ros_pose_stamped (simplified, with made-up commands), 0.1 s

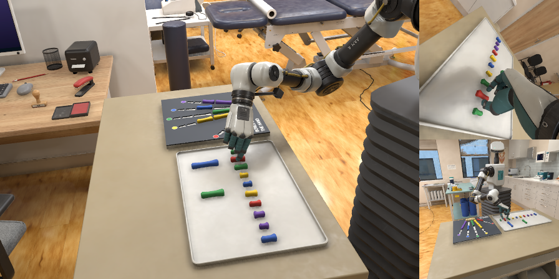R 460 -300 832, 23 -12 -97, 46 89 0, 11, tips 15 28 124, 15 66 126, 6 44 74, -10 40 66, -21 39 60. Base. Camera 957 502 1458, -39 -76 -52, -87 48 -6
pose: {position: {x: 0.4596, y: -0.2998, z: 0.8316}, orientation: {x: 0.232, y: 0.964, z: -0.031, w: 0.127}}
gripper: {position: 0.0114}
thumb: {thumb_x: 0.0151, thumb_y: 0.0284, thumb_z: 0.1243}
index: {index_x: 0.0153, index_y: 0.0659, index_z: 0.1256}
middle: {middle_x: 0.0060, middle_y: 0.0436, middle_z: 0.0742}
ring: {ring_x: -0.0102, ring_y: 0.0399, ring_z: 0.0662}
little: {little_x: -0.0213, little_y: 0.0391, little_z: 0.0599}
base: {forward: 0.0000, left: 0.0000, turn_left: 0.000}

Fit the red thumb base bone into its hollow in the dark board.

pose: {position: {x: 0.4597, y: -0.2996, z: 0.8261}, orientation: {x: 0.232, y: 0.964, z: -0.031, w: 0.129}}
gripper: {position: 0.0118}
index: {index_x: 0.0151, index_y: 0.0663, index_z: 0.1257}
middle: {middle_x: 0.0057, middle_y: 0.0438, middle_z: 0.0739}
ring: {ring_x: -0.0103, ring_y: 0.0399, ring_z: 0.0662}
little: {little_x: -0.0217, little_y: 0.0390, little_z: 0.0591}
base: {forward: 0.0000, left: 0.0001, turn_left: 0.000}
